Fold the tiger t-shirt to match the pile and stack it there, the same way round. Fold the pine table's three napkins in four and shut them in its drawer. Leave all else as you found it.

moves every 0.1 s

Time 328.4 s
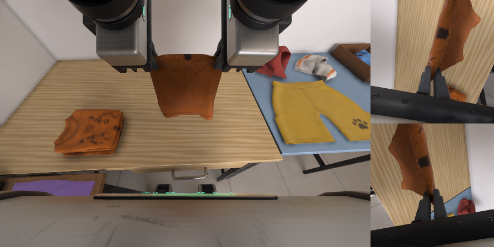C557 R519539314495585553500447585008e594489291 L485539315505585552500552415007e410490293 E500558

hold
hold
hold
hold
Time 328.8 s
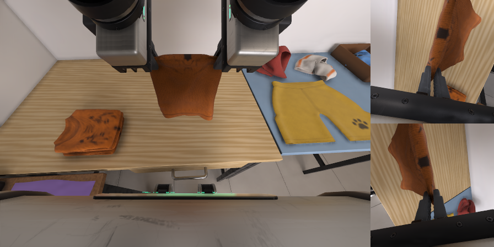C557 R519539314495585553500447585008e594489291 L485539315505585552500552415007e410490293 E500558

hold
hold
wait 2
B500500501
B498500507
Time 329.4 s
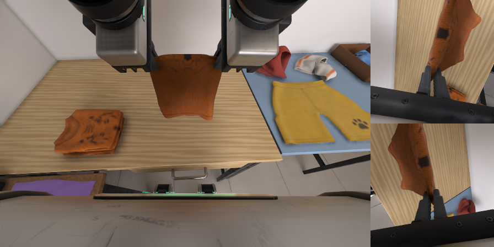C557 R519539314495585553500447585008e594489291 L485539315505585552500552415007e410490293 E500558

B496500517
B494500529
R499500500 L499500500 B491500541
L499500500 B489499551
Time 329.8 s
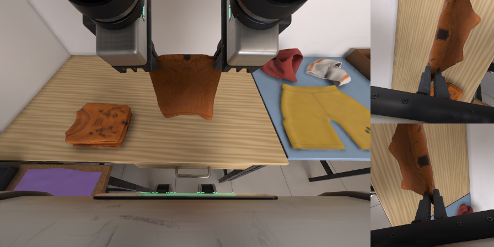C557 R519539314494585553500447585008e594489291 L485539315505585552500552415007e410490293 E500558

B487499559
L499500499 B486499566
R499500500500499500500 L499500500 B484499572
B483499575
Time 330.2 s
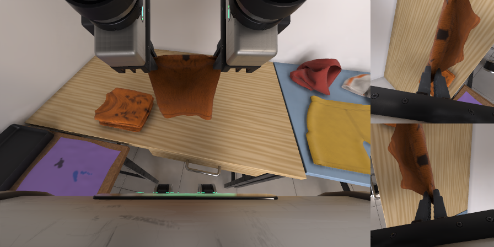C557 R519539314494585553499447585008e594489291 L485539314505585552500552415007e410491293 E500558

B483499577
B484499577
B484499574
L500500500500499500500 B485499570
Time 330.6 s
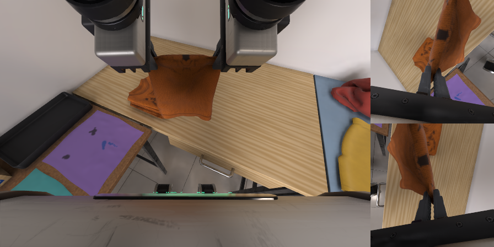C557 R518539314494585553499447585007e594489291 L485539315505585552500552415007e410491293 E500558

B486499565
B487499558
R501500500 B489499549
B492500539
